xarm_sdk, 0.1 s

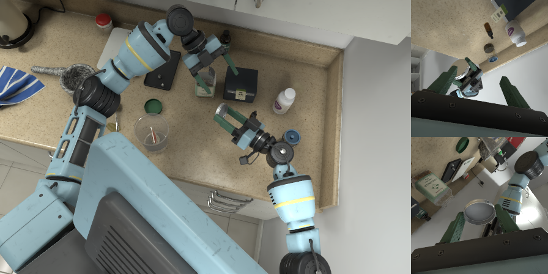R 569 167 196, -5 100 -5, -86 -1 51, 61. L 622 235 256, 10 -71 -70, 87 -28 41, 87. Base. Camera 228 -15 962, 30 21 -93, 68 -73 5
right.set_servo_cartesian([569.2, 167.2, 196.4, 95.8, 59.0, -172.4])
right.set_gripper_position(473)
left.set_servo_cartesian([622.3, 234.9, 255.9, 149.7, 36.2, 53.1])
left.set_gripper_position(676)
base.move(0.0, 0.0, 0.0)

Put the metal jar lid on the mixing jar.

right.set_servo_cartesian([580.0, 173.1, 220.1, 74.1, 50.5, -190.7])
right.set_gripper_position(437)
left.set_servo_cartesian([611.3, 242.0, 270.5, 148.4, 45.3, 55.9])
